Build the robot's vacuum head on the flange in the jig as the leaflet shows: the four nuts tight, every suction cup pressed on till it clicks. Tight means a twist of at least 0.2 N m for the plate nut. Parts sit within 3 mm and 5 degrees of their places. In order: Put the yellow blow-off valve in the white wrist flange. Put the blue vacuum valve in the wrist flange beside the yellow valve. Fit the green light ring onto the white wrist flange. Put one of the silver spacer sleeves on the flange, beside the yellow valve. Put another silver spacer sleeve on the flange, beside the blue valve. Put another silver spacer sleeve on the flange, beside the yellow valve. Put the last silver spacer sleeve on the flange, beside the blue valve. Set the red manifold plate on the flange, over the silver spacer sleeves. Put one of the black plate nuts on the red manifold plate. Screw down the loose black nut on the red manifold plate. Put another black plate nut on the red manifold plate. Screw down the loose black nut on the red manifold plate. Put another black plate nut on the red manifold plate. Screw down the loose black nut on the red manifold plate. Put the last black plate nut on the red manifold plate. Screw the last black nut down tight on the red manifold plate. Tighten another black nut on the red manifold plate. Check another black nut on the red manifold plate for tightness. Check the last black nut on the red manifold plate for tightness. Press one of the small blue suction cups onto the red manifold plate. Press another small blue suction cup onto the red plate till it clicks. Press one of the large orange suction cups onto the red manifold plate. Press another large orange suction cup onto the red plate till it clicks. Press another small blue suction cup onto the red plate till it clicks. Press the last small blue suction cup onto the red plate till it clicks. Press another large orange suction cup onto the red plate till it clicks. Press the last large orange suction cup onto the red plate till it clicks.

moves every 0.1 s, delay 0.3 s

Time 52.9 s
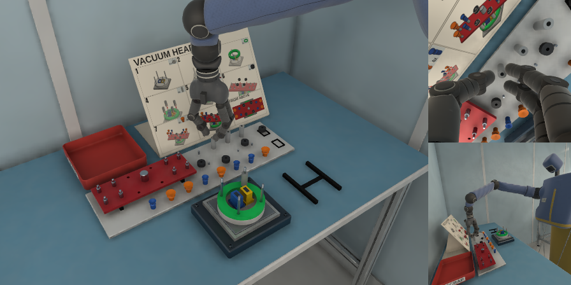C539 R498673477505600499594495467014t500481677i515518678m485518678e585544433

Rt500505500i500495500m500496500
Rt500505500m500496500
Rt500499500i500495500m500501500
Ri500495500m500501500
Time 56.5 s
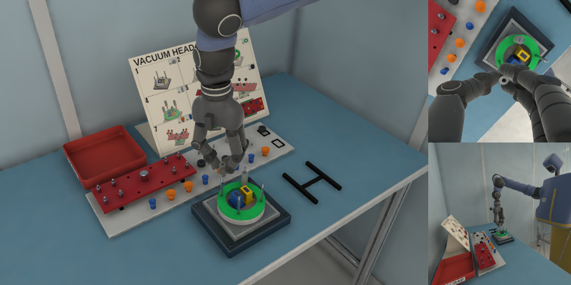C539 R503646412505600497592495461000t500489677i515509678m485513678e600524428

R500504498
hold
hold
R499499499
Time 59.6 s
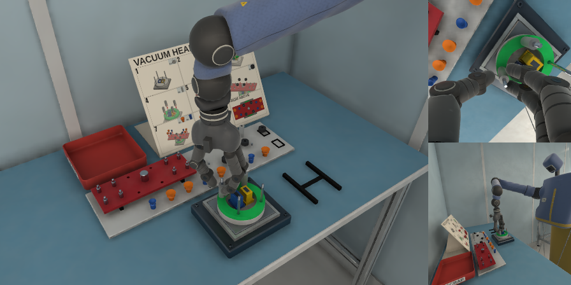C539 R502661412506600495592493461016t500481677i515519678m485520678e596534432

hold
hold
R500488499e502492497
R500477500i500501500
R501472509500502500500
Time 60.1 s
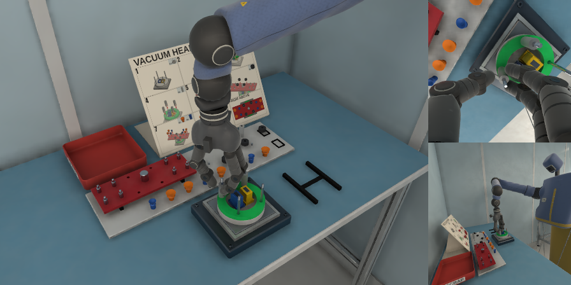C539 R502661412506600495592493461014t500481677i515518678m485518678e596534432

R502475521500504500500
R503486538501507500500
R504498551501509499500
R505507558501510499500e504509504
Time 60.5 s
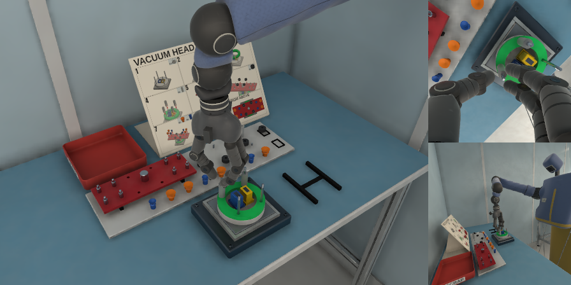C539 R503654414505600495591493460014t500481677i515518678m485518678e599529430

R505512558501510500500e502512505
R505514557502511500500e500516506
R506517557502510500500e497518506
R506519557502510501500e494520506
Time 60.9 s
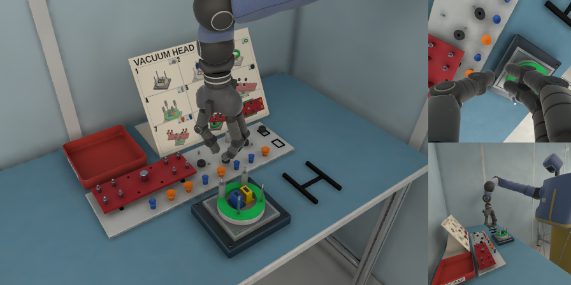C539 R504652435505600495586493449015t500481677i515518678m485518678e602530431

R505520556502510501500
R505521553503510500500
R505521548503509500500
R503517537502507500500
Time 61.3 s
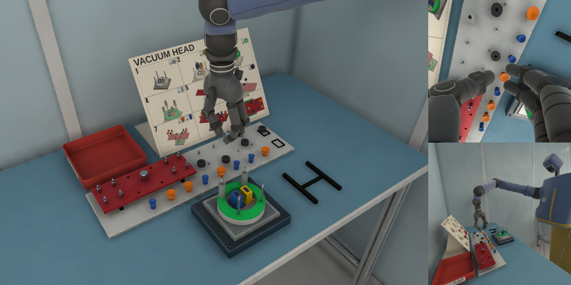C539 R507660460504600494577493436015t500481677i515518678m485518678e601537433

R502513524502504500500
R500507511502502500500
R500502502
hold
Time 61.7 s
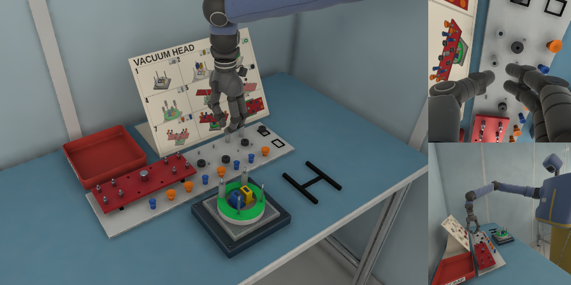C539 R509669481504600495568494427015t500481677i515518678m485518678e596545435

hold
R499503499
R499509499
R500512499
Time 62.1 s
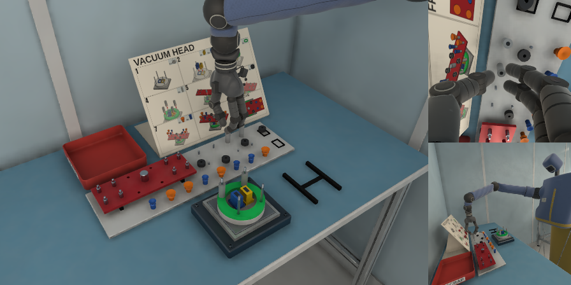C539 R509671485504600496566495425015t500481677i515518678m485518678e595547435

R500511499t500504500i500496500m500496500
R500508499t500505500i500495500m500495500
R500504498t500505500i500495500m500495500
R500501498t500505500i500495500m500495500
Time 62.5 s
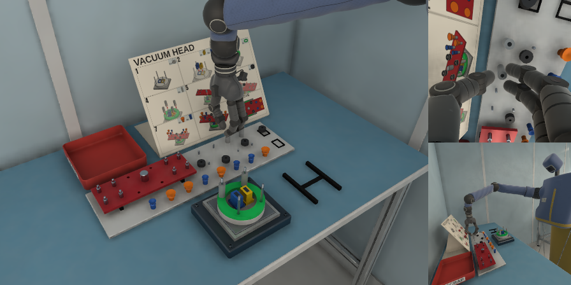C539 R509674485504600496566495425015t500481677i515518678m485518678e595549436

Rt500505500i500495500m500494500
Rt500499500i500500499m500494500
Rt500502499i500498499m500498499
Rt500506497i500495498m500497498
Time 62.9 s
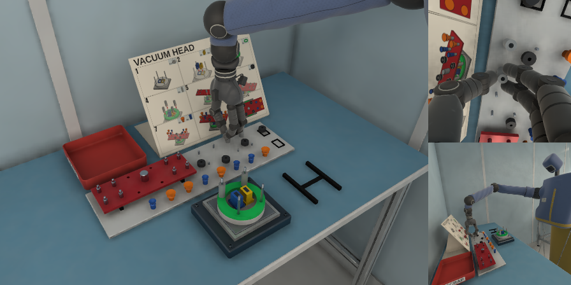C539 R509677485504600496566495425004t500486677i515513678m485513678e595551436

Rt500507497
R499498499t500505498i500496499m500498499
Rt500505498i500495498
hold
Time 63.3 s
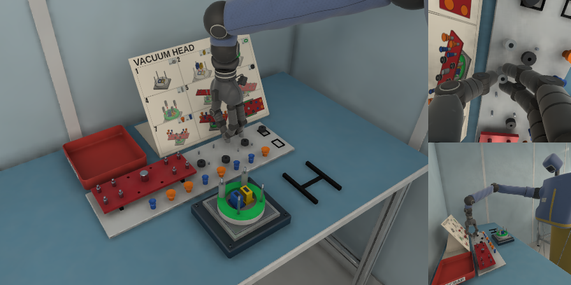C539 R509677485504600496566495425002t500487677i515513678m485510678e595551436

Rm500497498
R500493499
R500485499
R501479493m500498499e503487497
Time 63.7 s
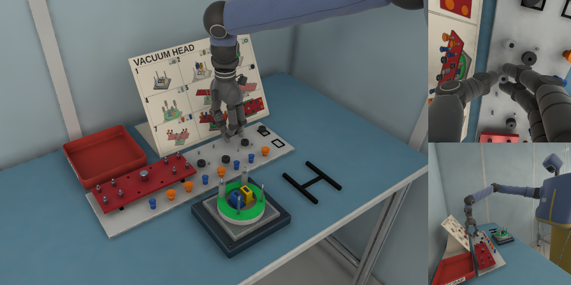C539 R509677485504600496566495425001t500488676i515512678m485510678e595551436

R503478484e507487498
R506476472500501500500e517488499
R509476460e524487499
R511476452500502500500t500506498e526485498
